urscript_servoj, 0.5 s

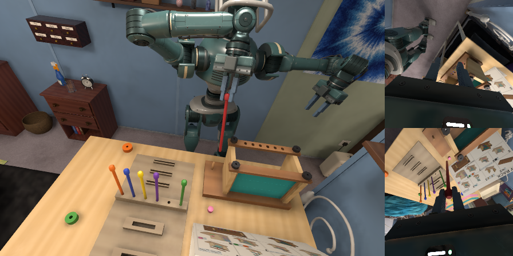R joints 130 32 -92 109 -81 99 -67, 429 -117 422, 46 -14 -88, 57 80 17, 17. L joints 101 83 -78 121 112 -100 -41, 334 324 294, 2 -20 -98, 99 11 -1, 39. Torso joints 507. Base. Camera 869 -304 719, -71 15 -69, 12 99 9
servoj([2.2616, 0.5537, -1.6019, 1.8963, -1.4059, 1.7273, -1.1745]) # right
rq_move(216) # right
servoj([1.7592, 1.4557, -1.3558, 2.1186, 1.9557, -1.7518, -0.7194]) # left
rq_move(164) # left
set_torso([0.507])
set_base([0.000, 0.000, 0.0000])

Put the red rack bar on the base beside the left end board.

servoj([2.2436, 0.4681, -1.4791, 1.9015, -1.4016, 1.6402, -1.7981]) # right
rq_move(254) # right
servoj([1.7576, 1.4568, -1.3571, 2.1200, 1.9540, -1.7493, -0.7201]) # left
set_torso([0.508])
set_base([0.000, 0.000, 0.0003])
